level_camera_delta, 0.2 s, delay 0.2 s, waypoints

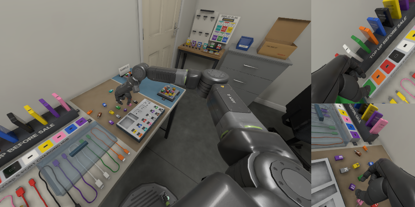R -155 439 421, 0 100 0, -100 0 -5, 11, tips 15 28 125, 15 65 126, 6 43 74, -10 40 66, -21 39 60. L -555 384 -27, 1 100 0, 64 0 -77, 10, tips 15 -29 124, 16 -64 125, 6 -43 74, -10 -40 66, -21 -39 60. Base. Head -29 40. Camera 506, 4 72 70, 100 -6 0

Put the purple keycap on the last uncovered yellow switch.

R496511498500500501501t500501500i501501500m500500500r500500500l499501499 L501500500501501501501t500500500i500500500m500500500r500500500l500500500 B500500500
